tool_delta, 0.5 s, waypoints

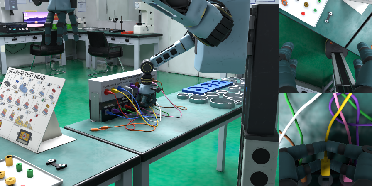R 35 510 1753, -1 100 2, -65 1 -76, 0, tips 19 -4 107, 19 6 108, -19 13 107, -19 -13 107. L -236 95 1094, 0 100 0, 20 0 98, 112, tips 19 66 131, 19 -66 131, -19 -66 131, -19 66 131. Base. Camera 538, 0 24 97, 100 0 0

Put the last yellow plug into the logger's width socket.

R490500501500504500500t500514486i500480477m500479480r500521480 L501500500 B500500500
